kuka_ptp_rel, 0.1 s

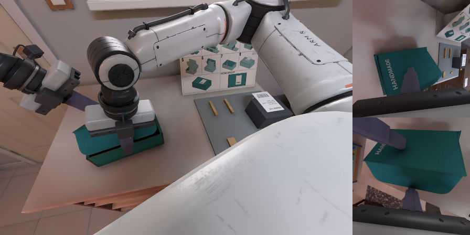R joints 102 25 -95 118 97 -73 102, 348 -2 977, 3 20 -98, -16 -97 -20, 0. L joints 102 31 -99 90 122 -66 43, 478 16 1017, -8 -49 -87, -13 -86 50, 0. Torso joints 371. Base. Head -31 52. Camera 134 -39 1334, 53 -32 -78, -51 -86 0

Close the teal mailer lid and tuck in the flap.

R: PTP_REL {A1 -0.73, A2 0.17, A3 -0.43, A4 -1.17, A5 -0.53, A6 0.24, A7 -1.37}
